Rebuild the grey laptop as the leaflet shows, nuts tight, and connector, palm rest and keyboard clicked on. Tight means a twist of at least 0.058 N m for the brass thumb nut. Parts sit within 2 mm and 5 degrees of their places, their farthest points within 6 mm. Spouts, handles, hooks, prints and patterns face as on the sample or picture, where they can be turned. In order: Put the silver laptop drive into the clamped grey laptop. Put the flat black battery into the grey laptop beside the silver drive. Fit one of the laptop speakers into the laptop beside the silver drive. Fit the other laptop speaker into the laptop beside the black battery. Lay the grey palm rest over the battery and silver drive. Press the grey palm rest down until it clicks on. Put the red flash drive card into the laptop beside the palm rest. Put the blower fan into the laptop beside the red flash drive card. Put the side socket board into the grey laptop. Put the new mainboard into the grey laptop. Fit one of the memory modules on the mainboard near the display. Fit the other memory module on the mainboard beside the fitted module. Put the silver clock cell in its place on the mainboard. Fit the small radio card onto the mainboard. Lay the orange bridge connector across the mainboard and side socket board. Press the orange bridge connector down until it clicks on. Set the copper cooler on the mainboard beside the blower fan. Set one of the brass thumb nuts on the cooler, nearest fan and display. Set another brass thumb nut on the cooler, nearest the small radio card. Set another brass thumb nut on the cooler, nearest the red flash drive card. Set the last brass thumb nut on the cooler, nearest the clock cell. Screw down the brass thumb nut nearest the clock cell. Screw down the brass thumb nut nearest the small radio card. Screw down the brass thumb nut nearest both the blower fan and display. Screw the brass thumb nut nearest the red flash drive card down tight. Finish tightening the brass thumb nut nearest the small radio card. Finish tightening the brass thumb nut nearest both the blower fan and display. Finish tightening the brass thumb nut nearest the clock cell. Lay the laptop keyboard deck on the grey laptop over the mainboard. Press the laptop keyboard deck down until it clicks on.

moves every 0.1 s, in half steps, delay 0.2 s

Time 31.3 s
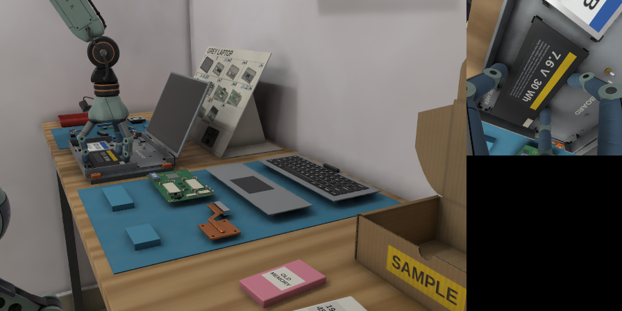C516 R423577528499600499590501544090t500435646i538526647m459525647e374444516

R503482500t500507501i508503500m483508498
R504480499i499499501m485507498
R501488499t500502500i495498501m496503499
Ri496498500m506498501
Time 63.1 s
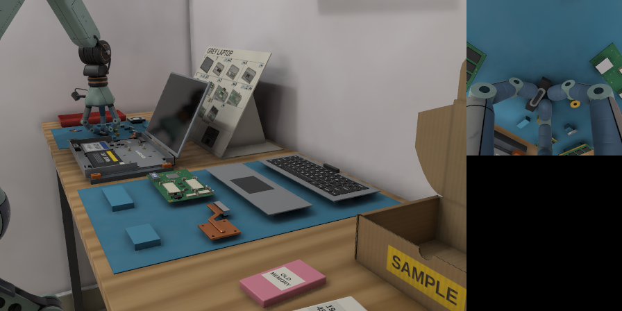C516 R394583611500600500576500565014t500482633i511507633m489508632e374458553

R500498500
R500494497
R504486483
R507476466499502501500
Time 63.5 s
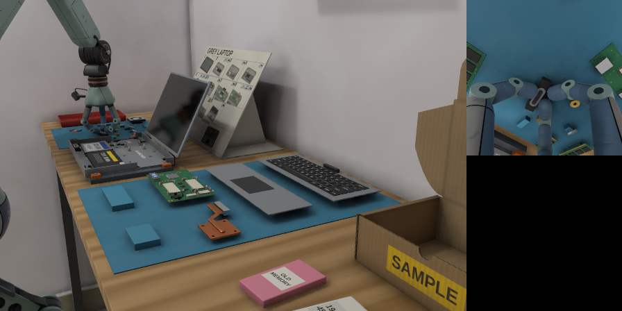C516 R394583611500600500576500565014t500482633i511507632m488507632e374458552

R511468444500506503500
R515466427501506504500
R518464413501506504500
R520468403501508504500
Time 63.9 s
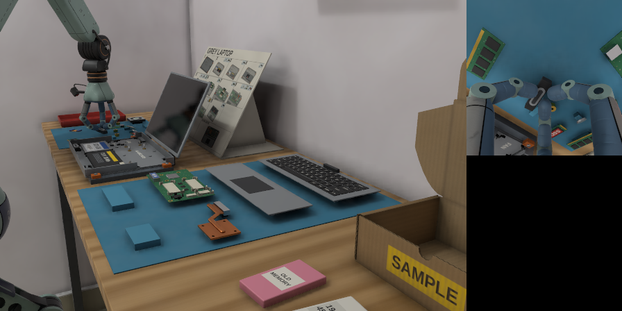C516 R396577602498600501578501563014t500482633i511507632m488507632e372452542

R520474395503508506500
R520484395503508506500
R520492395501508504500
R520498395500508506500
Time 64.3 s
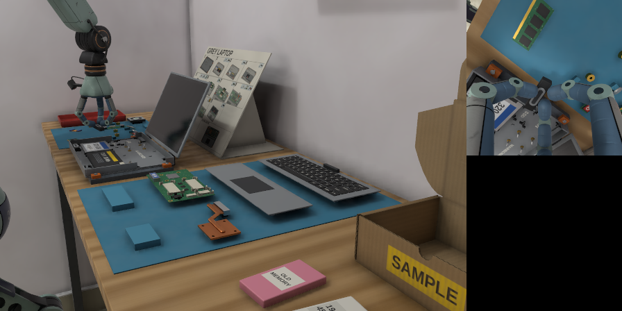C516 R400570580495600504581502559014t500482633i511507632m488507632e369444526

R520500395500508506500
R523500392501508504500
R523500392501508504500
R522502393501508504500
